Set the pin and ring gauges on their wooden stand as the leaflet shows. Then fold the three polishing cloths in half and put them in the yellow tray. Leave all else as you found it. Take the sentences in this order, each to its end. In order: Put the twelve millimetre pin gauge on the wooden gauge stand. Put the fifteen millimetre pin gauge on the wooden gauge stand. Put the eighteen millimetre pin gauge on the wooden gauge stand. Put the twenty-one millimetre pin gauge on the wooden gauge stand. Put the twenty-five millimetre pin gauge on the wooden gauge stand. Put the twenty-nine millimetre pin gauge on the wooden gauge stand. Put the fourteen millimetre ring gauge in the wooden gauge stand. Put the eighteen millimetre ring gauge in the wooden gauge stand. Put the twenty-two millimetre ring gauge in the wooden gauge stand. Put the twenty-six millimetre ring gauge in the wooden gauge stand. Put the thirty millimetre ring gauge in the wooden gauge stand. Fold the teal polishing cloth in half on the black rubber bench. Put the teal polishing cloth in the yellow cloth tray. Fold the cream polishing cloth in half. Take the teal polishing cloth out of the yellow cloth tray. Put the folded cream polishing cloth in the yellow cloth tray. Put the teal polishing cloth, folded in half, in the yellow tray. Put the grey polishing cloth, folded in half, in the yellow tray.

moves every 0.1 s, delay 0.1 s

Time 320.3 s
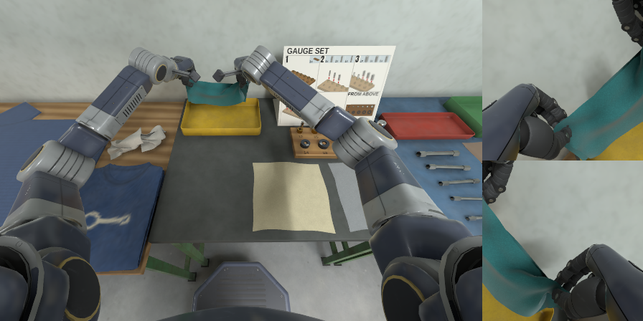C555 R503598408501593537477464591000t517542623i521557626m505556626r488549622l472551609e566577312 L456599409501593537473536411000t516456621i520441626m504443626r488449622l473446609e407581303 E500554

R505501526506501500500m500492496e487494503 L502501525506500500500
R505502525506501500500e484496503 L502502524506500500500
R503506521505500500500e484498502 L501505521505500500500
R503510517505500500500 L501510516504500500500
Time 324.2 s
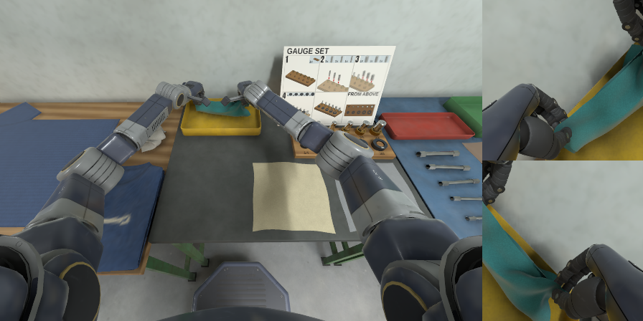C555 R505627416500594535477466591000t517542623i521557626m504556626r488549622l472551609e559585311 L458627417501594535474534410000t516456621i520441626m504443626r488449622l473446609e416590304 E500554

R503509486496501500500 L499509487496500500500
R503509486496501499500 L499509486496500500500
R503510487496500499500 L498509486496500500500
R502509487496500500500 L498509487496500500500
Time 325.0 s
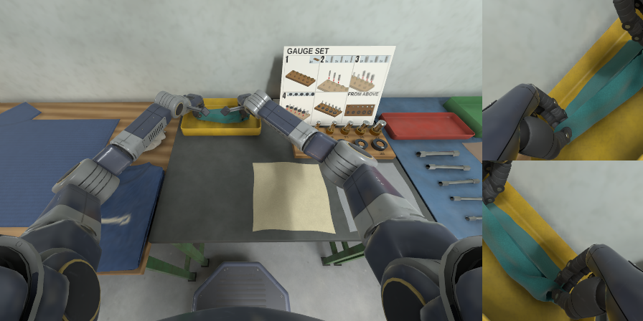C555 R505636405500597524477476595000t517542623i521557626m504556625r487549622l472551609e563591308 L457636406500597524474524406000t516456621i520441626m504443626r488449622l473446609e413594299 E500554

R503507491497500499500 L498506490
R502505493 L498504493498500500500
hold
R503501497499501500500
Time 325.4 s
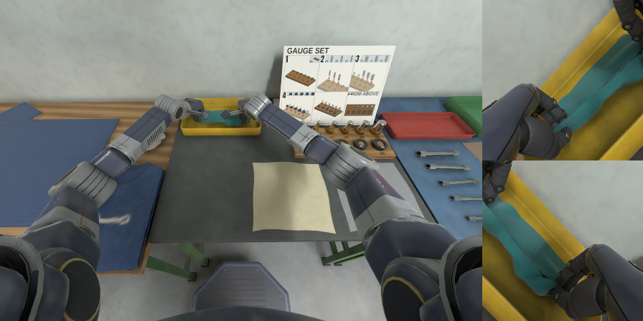C555 R505638402500598521477480595000t517542623i521557626m504556625r487549622l472551609e564592307 L457638402501598521474520406000t516456621i520441626m504443626r488449622l473446609e412595298 E500554

hold
hold
R500499499500500500500 L500499499500500500500
hold
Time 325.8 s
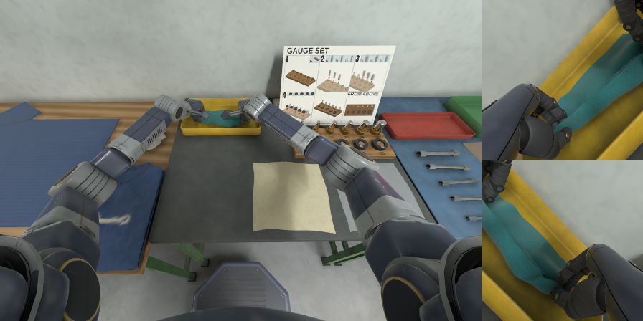C555 R505638401500598520478481596000t517542623i521557626m504556625r487549622l472551609e564592307 L457639402501598520474520406000t516456621i520441626m504443626r488449622l473446609e412595298 E500554

hold
L500499498
L501499499
hold
L500499499
R500499499
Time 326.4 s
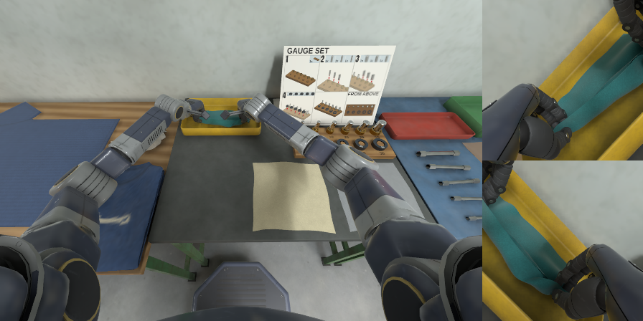C555 R504638401500598520478481596000t517542623i521557626m504556625r487549622l472551609e564592307 L458639403501598520474520406000t516456621i520441626m504443626r488449622l473446609e412595298 E500554

hold
R502499498t500516492i499486494m500495497r500502500l499502500 L499499498t501487494i500512495m501506497r500498500l500498501
R503500498499500500500t499502498i499497498m500503499r500508500l499509501 L498499497499500501500t500501500i501502498m500498499r500491500l499492501
R503500498497500500500t498487501i499509499m500511500r500521502l499516501 L498500497497499501500t499516503i501493500m500490500r500487500l499488500
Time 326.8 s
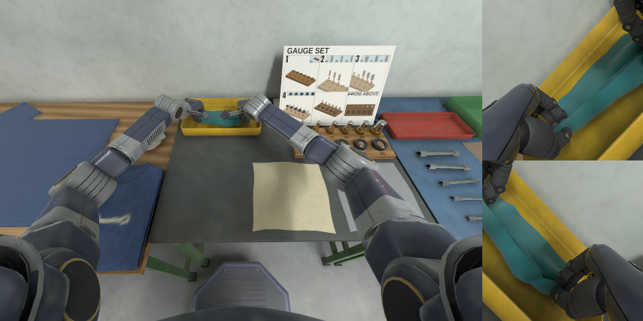C555 R504638401500598520478481596000t517542623i522557626m504556625r487550622l472552609e564592307 L457639402501598520474519406000t516456621i520441625m504443626r488448622l472445610e412595298 E500554

R503499498497500500500t498482502i499512499m500513500r500516500l501517500 L499499498496499500500t499520503i501490500m500488500r500485500l499487500
R501499498497500500500t498482502i500513500r501508499 L501498498496500500500t499518502i500489501m500490500l501492500
R500499498496500500500t499491501i500506500r500504498l501506499 L502498497496501500500t499509501i500495500r500494500l501493500
R499498497496500500500 L501499497496500500500t500503500
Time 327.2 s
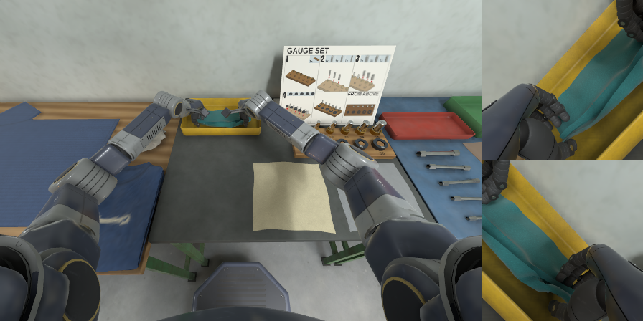C555 R505639401500599515478486596029t515525624i521569625m504569625r488567622l472570609e563591307 L457639401500599514474514404029t515475624i521431625m504431625r487432622l472432610e412593300 E500554

R500498497496500500500 L501499497496500500500
R500499498496500500500t500501500 L501498498497500500500
R500499498 L501498499498500500500
R500497498499500500500 L500496498
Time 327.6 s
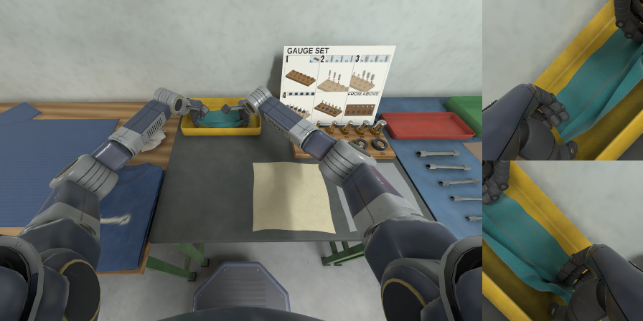C555 R505638400500600509478492597031t515524625i521570625m504570625r487570621l472572609e561590308 L457639401500600509474509404031t515476624i521431625m504430625r487430622l472428610e413592301 E500554

R501493498499500500500 L500493497499500500500
R501487497499500500500 L500488497
R502483496499500500500 L500483497499500500500
R502481496499500500500 L500481497499500500500
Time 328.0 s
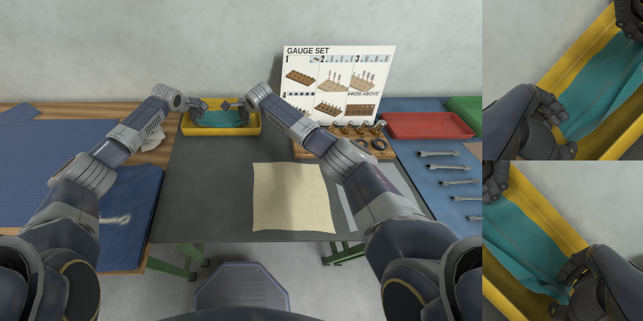C555 R505635399500600507478493597030t515524624i521570625m504570625r487570621l472572609e562588309 L457635400500600507474507404031t515476624i521431625m504430625r487430622l472428610e413590302 E500554

R501481496499500500500 L500481496499500500500
R501484497499500500500 L500484496499500500500
R501487497499500500500 L500486497499500500500
R501491498 L500491498
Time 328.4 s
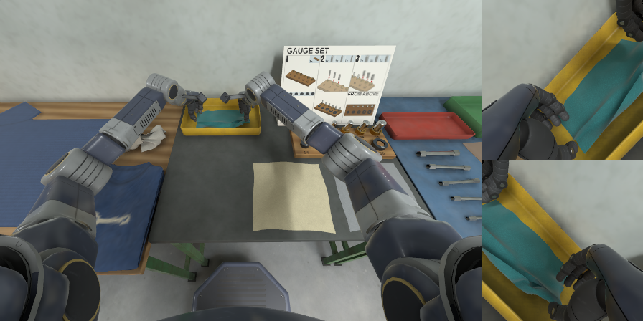C555 R505628398500600506478494597030t515524624i521570625m504570625r487570621l472572609e563586310 L456628399500600506474506404031t515476624i521431625m504430625r487430622l472428610e411588302 E500554

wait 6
R500499498
hold
hold
R501500499t500501500l500499500 L500499499
R499502502t500506500i500492500m500495500r500496500l500495500 L499498498
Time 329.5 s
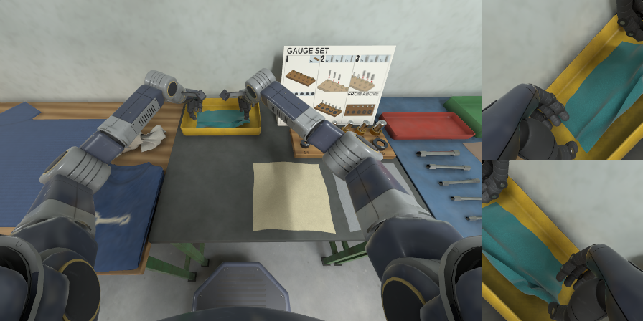C555 R505626398500600505478495597030t515524624i521570625m504570625r487570621l472572609e563585310 L456626399500600505474505404031t515476624i521431625m504430625r487430622l472428610e411587303 E500554

R497505506i500491500 L498496497e498496501
R495507511t500505500i500496500m500495500r500496500l500495500 L497495496
R494509515t500505500i500497500m500495500r500496500l500495500 L495494496
R493511517t500501500i501500500m500498500r500495500 L495493495
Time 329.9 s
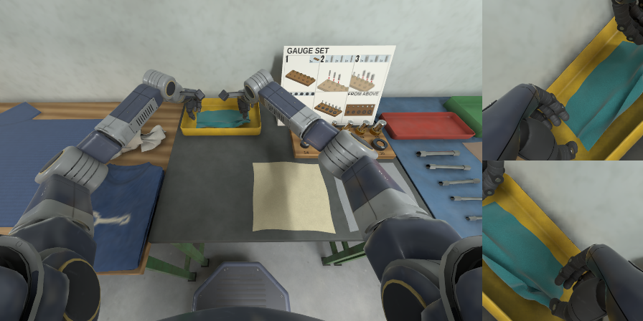C555 R504628401500600505478495597019t515530624i521562625m504565625r487566621l472567609e559584311 L455625398500600505474505404031t515476624i521431625m504430625r487430622l472428610e410586302 E500554

R493513517501500500500t501506498i500496499 L496493495
R496515511t500501500i500499500m500498500 L497494496
R498516505t501508498i500496499m500498499 L498496497
R500515501t501515495i500493498m500496498 L499497498
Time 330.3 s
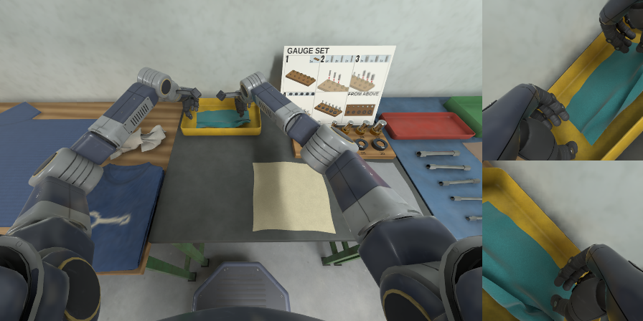C555 R501634408500600505478495597012t515535624i521560625m504562625r487561621l472563609e548581312 L453623397500600505474505404031t515476624i521431625m504430625r487430622l472428610e408586301 E500554

R501511499t500498500i500501500m500501500
R501505496500500500500t500501500i499500500m500499500
R501501494498500501500t499490503i500504501m500501501
R502499491497500500500i500502501
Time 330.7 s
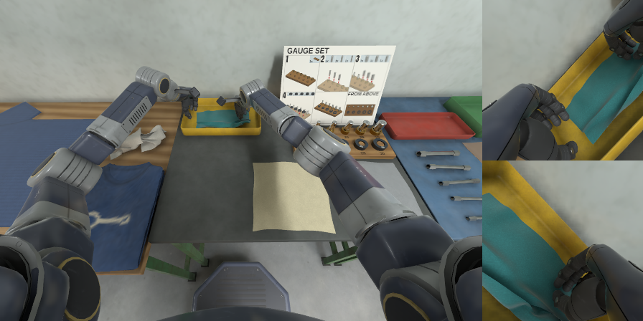C555 R501640409500600505478495597006t516539623i521558624m504561624r487561621l472563609e545582312 L453622397500600505474505404031t515476624i521431625m504430625r487430622l472428610e407585301 E500554

R501498489496500500500m500500501
R501498488495500500500
R501499487494500500500
R501499487494500500500
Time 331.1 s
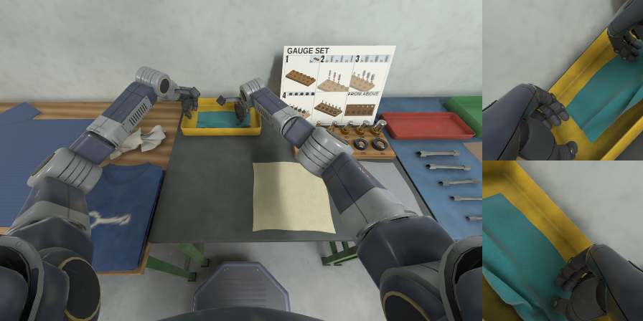C555 R501640405500600499478501597012t515533624i521560625m504560625r487561621l472563609e547583312 L453622397500600505474505404031t515476624i521431625m504430625r487430622l472428610e407585301 E500554

R501499487495500500500
R501499487495500500500e502497501
R501499488495500500500e501496502 L501499498
R501499491496500500500
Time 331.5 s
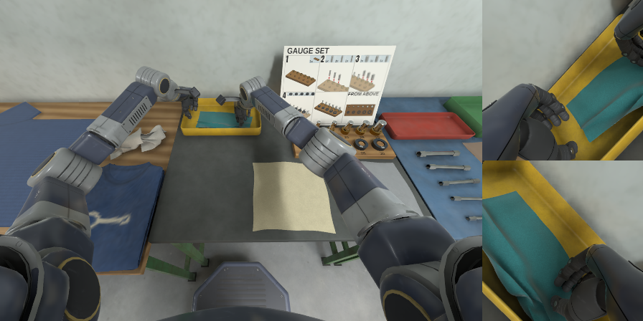C555 R501640400500600491478509597012t515533624i521560625m504560625r487561621l472563609e549583312 L453623397500600505474505404031t515476624i521431625m504430625r487430622l472428610e408585301 E500554

R501498493497500500500
R502491494
R503485495501500501500
R505478495502500500500
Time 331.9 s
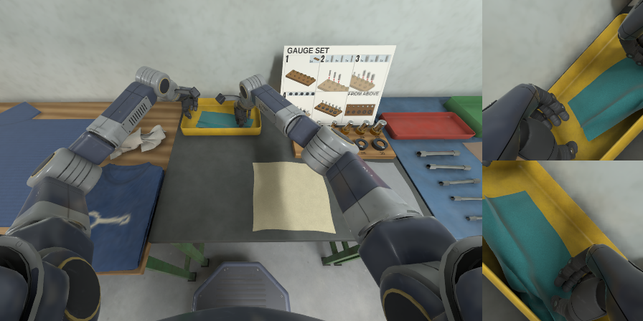C555 R501638397500599486478513597012t515533624i521560625m504560625r487561621l472563609e550582312 L453622396500600505474505404031t515476624i521431625m504430625r487430622l472428610e407585301 E500554

R505473494502500500500
R504475495502500500500
R503482496
R502490497
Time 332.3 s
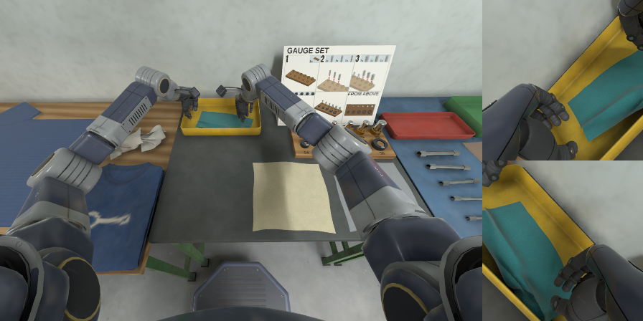C555 R503628395500599490478510597012t515533624i521560625m504560625r487561621l472563609e556582312 L453622396500600505474505404031t515476624i521431625m504430625r487430622l472428610e407585301 E500554

hold
hold
hold
hold
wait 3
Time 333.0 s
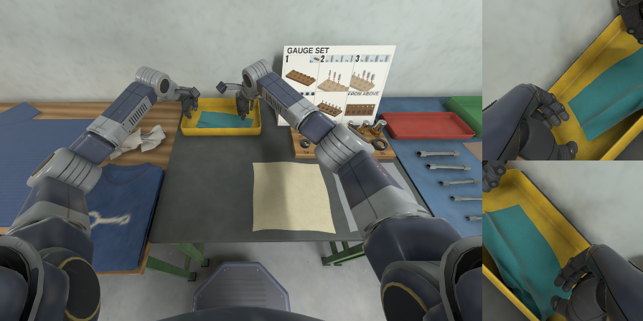C555 R503626395500599490478510597012t515533624i521560625m504560625r487561621l472563609e557581312 L453622396500600505474505404031t515476624i521431625m504430625r487430622l472428610e407585301 E500554

R501503500501500500500
R502507502
R503510504
R503513505501500500500 L501499499
